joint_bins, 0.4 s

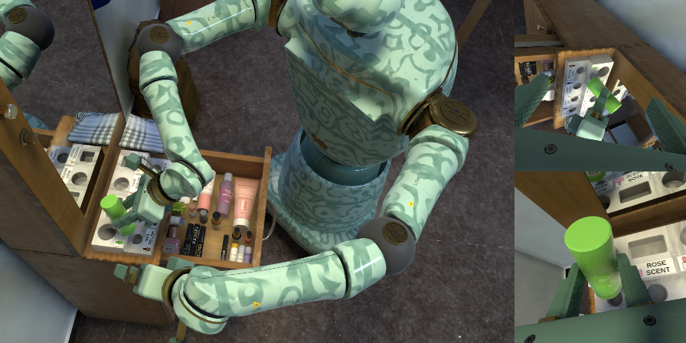R joints 111 11 -105 84 83 -110 -19, 700 -100 249, 63 -39 -68, -67 -72 -20, 36. L joints 117 21 -91 49 148 -83 -93, 740 97 358, 14 -60 -78, 59 -58 56, 110. Torso joints 130. Base. Camera 801 358 1133, -39 -35 -85, -75 65 8

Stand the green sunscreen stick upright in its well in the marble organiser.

128 134 112 135 82 145 87 72 128 128 128 128 128 128 128 255 128 128 128 128
